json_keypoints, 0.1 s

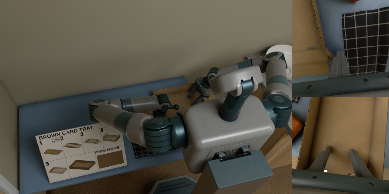R 548 -155 18, 0 38 -92, 100 1 0, 60. L 407 103 37, 0 0 -100, -100 -1 0, 0. Base. Camera -386 438 1550, 55 -17 -82, -24 -97 4
{"right": {"points": [548.4, -200.8, 129.2, 507.9, -155.4, 18.2, 588.3, -154.7, 18.3]}, "left": {"points": [407.2, 102.7, 157.2, 396.6, 103.2, 37.2, 416.6, 103.3, 37.2]}, "base": [0.0, 0.0, 0.000]}

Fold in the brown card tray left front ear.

{"right": {"points": [547.3, -200.9, 122.4, 506.8, -155.8, 11.3, 587.2, -155.3, 11.3]}, "left": {"points": [421.1, 113.8, 156.5, 410.5, 114.1, 36.6, 430.8, 114.3, 36.5]}}
